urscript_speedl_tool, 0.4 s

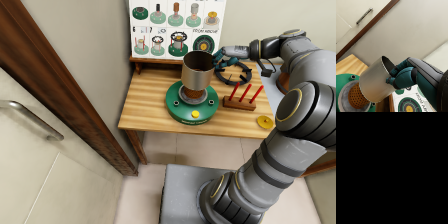R 178 381 455, -42 89 17, -85 -45 26, 0, tips 13 37 103, 17 45 105, 3 45 105. Base. Head 6 56. Camera 1365, 0 83 55, 100 0 0

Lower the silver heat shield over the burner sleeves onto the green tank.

speedl(in_tool([0.004, -0.059, 0.111, 0.00, 0.00, 0.00]), a=5)
rq_move(255)
set_thumb([-0.003, 0.000, 0.003])
set_index([0.000, 0.000, 0.000])
set_middle([-0.001, -0.002, -0.003])
set_base([0.000, 0.000, 0.000])
set_head([0.00, 0.00])
